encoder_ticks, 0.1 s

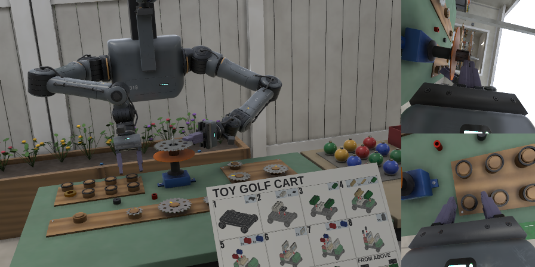R joints 92 34 -102 113 -73 -30 -14, 521 -136 44, 48 0 -88, 0 -100 0, 58. L joints 52 55 -79 107 9 14 -27, 557 70 137, 49 -87 1, 0 1 100, 1. Torso joints 337. Base. Camera 1991 -169 581, -94 19 -28, 21 97 -6
3096,2438,889,3331,1220,1702,1888,58,2636,2677,1152,3260,2145,2203,1745,1,337,0,0,2048

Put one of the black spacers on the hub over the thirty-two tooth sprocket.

3083,2437,883,3324,1233,1690,1879,58,2635,2677,1152,3260,2147,2204,1745,0,337,0,0,2048
